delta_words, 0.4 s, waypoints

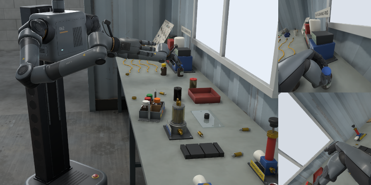R 11 289 1490, 45 22 87, 88 7 -47, 96, tips 17 -13 122, 29 106 123, 6 107 125, -18 107 121. L 296 611 2362, 62 78 -2, -4 1 -100, 26, tips 17 -22 123, 25 -65 124, 6 -65 125, -13 -40 64. Base. Camera 692, 0 33 94, 100 0 0

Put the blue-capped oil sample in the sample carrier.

R right 0 L left 4 up 26 near 15 tipnear 1 close 15t503472492i499513496m500514494r500500497 B500500500
